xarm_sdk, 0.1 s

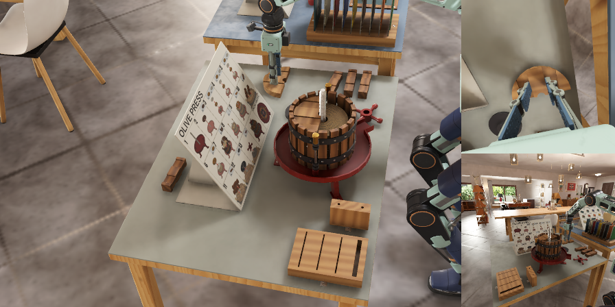R 670 -78 38, 0 0 -100, -2 -100 0, 36. Base. Camera 270 1527 1274, 25 -68 -69, -96 -26 -9
arm.set_servo_cartesian([669.7, -77.7, 37.7, -180.0, 0.0, -1.0])
arm.set_gripper_position(222)
base.move(0.0, 0.0, 0.0)

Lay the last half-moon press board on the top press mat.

arm.set_servo_cartesian([668.7, -77.3, 46.7, -180.0, 0.0, -0.9])
arm.set_gripper_position(0)
